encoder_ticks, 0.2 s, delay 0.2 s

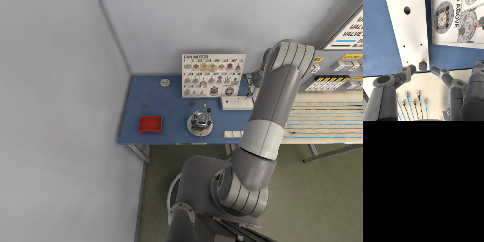R joints 9 57 -8 70 -8 63 -39, 723 -159 109, 0 0 -100, 100 7 0, 36, tips 0 -31 176, 30 123 159, 0 29 178, -30 124 157. Torso joints 873. Base. Camera 4 170 873, 46 10 -88, 21 -98 0
2147,2692,1953,2849,1953,2765,1599,36,0,-31,176,30,123,159,0,29,178,-30,124,157,873,0,0,2048

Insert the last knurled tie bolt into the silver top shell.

2149,2709,1957,2850,1961,2740,1606,36,0,-30,176,30,125,156,0,29,178,-30,125,157,873,0,0,2048
